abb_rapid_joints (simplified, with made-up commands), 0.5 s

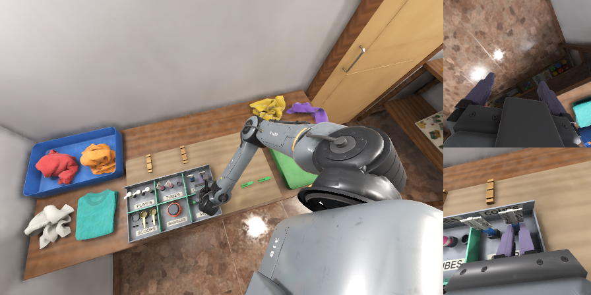R joints 38 29 -108 89 14 -92 -52, 388 -214 57, 53 -54 -65, -71 -70 0, 14. L joints -17 9 12 118 43 -107 39, 300 400 179, 0 0 -100, 100 0 0, 94. Torso joints 619. Base. Camera 190 -53 930, 21 -38 -90, -87 -48 0
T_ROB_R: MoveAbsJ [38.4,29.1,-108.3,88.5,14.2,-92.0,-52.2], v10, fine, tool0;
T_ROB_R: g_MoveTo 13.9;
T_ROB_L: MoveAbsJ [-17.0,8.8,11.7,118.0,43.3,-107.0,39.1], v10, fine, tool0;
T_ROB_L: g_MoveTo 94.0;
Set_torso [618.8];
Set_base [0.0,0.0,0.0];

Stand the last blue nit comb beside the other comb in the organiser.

T_ROB_R: MoveAbsJ [38.1,28.9,-108.2,87.7,14.2,-91.5,-52.1], v10, fine, tool0;
T_ROB_R: g_MoveTo 28.9;
Set_base [0.1,0.1,0.0];
